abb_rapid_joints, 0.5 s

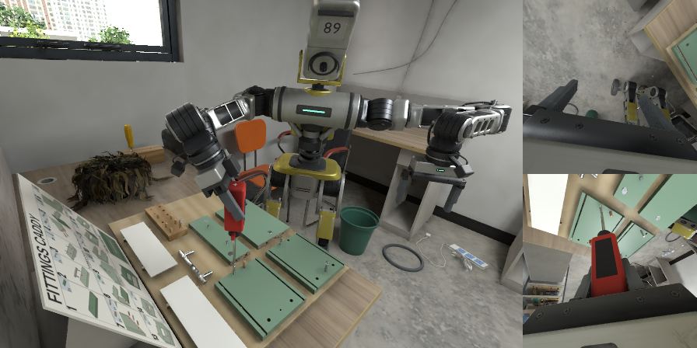R joints 79 22 -55 57 -87 99 113, 562 -110 222, -10 50 -86, -98 -19 1, 42. L joints 129 81 -123 126 -82 91 -137, 330 330 191, 0 0 -100, 0 -100 0, 110. Torso joints 355. Base. Camera 1017 34 533, -88 -20 -43, -24 97 6
T_ROB_R: MoveAbsJ [79.1,22.5,-55.2,56.7,-86.7,98.6,113.3], vmax, fine, tool0;
T_ROB_R: g_MoveTo 41.9;
T_ROB_L: MoveAbsJ [129.2,80.7,-123.3,125.7,-82.0,91.0,-136.6], vmax, fine, tool0;
T_ROB_L: g_MoveTo 110.0;
Set_torso [355.1];
Set_base [0.0,0.0,0.0];

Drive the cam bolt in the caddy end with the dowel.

T_ROB_R: MoveAbsJ [78.8,22.5,-55.3,56.7,-86.8,98.4,113.1], vmax, fine, tool0;
T_ROB_R: g_MoveTo 31.9;
T_ROB_L: MoveAbsJ [129.2,80.6,-123.3,125.6,-82.0,91.0,-136.6], vmax, fine, tool0;
